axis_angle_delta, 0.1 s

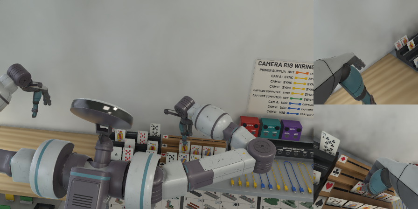R 654 -287 125, -21 -6 -98, 97 -16 -20, 0, tips 21 49 154, 25 65 155, 9 54 86. L 490 450 304, 0 0 -100, -100 0 0, 119, tips 21 14 152, 30 -130 154, 6 -130 154. Camera -953 -417 1117, 88 16 -44, 20 -98 4

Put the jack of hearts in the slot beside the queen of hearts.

right position: -0.4 -0.1 -0.9; rotation: 0.63 -0.56 0.54 0.1; thumb: 0.2 0.6 -0.1; index: 0.0 -0.2 -0.1; middle: 0.0 0.0 0.0
left position: 0.0 0.0 0.0
